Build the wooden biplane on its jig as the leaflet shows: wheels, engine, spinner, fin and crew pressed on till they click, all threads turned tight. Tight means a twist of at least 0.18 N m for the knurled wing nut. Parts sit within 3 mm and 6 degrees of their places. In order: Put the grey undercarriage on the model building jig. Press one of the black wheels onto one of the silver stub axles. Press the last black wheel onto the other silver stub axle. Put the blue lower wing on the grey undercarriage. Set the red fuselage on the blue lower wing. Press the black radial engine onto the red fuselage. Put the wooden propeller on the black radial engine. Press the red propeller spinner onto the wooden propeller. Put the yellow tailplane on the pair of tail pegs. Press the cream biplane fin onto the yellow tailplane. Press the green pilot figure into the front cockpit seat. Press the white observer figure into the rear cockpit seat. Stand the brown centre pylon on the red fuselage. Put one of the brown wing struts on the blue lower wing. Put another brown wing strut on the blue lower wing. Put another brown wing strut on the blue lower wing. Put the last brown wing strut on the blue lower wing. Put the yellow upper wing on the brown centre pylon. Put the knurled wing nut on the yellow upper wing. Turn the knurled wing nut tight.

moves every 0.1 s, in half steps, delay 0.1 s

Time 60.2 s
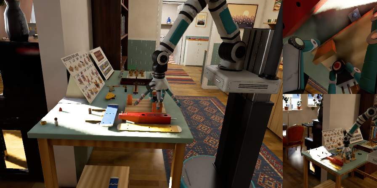C520 R525601493500600500502500600083t500452647i613463629m521546646r478545646l388464629e585458514

R502454502m504497501r499498501
R500474502m507496501r493495501
Rm507495501r492495501
Rm505496500r493496500
Rr496498500
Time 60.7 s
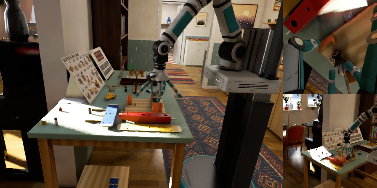C520 R525591493500600500502500600080t500452647i613463629m525541647r476541647l388464629e591454516

R504496502t500502500m500498500r499497500
R502482502t500503500m499498500r501497500
R500464500500498500500t500508498i496502503m496494498r505493498l503501503
R486436496500490500500t500502500i500501500m499498500r501499500l499500500
R470416493500476500500t500499500i501500499m501500500
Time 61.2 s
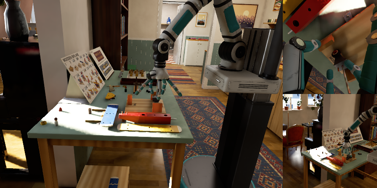C520 R525587493500600500501500600073t500456646i612463630m526536646r474536646l388464630e593453517

R442428486500456500500
R415454479500440500500
R401480473500430500500
R397494473500426500500
R397500473498426500500l498499498
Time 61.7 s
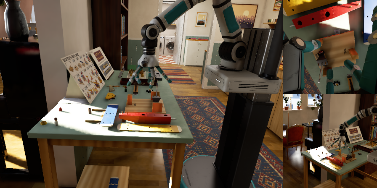C520 R507572488500600500458500591074t500455646i612464629m527536646r474536647l388464631e589456515

R399506475498426500500
R401522475500426502500
R401542475500428502500
R409564475498434502500
R419580479498442502500
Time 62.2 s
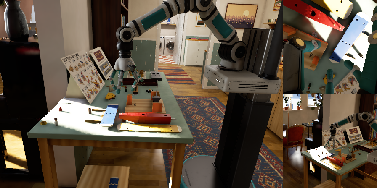C520 R479578480501600501409501542074t500455646i612464629m527536646r474536647l387463629e567475509

R435582484498452502500l501500500
R450574488498462502500
R472556495500478504500
R490540498500490504500
R500518500l499500500
